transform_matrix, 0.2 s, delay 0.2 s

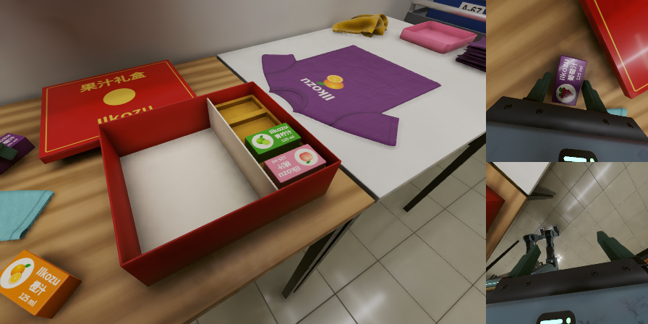R 335 -356 241, 0 0 -100, 0 -100 0, 110. L 501 502 33, 29 -6 -95, -21 -98 0, 60. Base. Head 3 49. Camera 224 4 339, 66 3 -75, 5 -100 0
right matrix: 1.000 0.000 0.000 0.335 0.000 -1.000 0.000 -0.356 0.000 0.000 -1.000 0.241; gripper: 0.110
left matrix: 0.933 -0.209 0.292 0.501 -0.199 -0.978 -0.065 0.502 0.299 0.002 -0.954 0.033; gripper: 0.060
base: 0.000 0.000 0.000
head: 0.051 0.850

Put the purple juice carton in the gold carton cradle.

left matrix: 0.933 -0.210 0.293 0.502 -0.200 -0.978 -0.064 0.502 0.300 0.002 -0.954 0.027
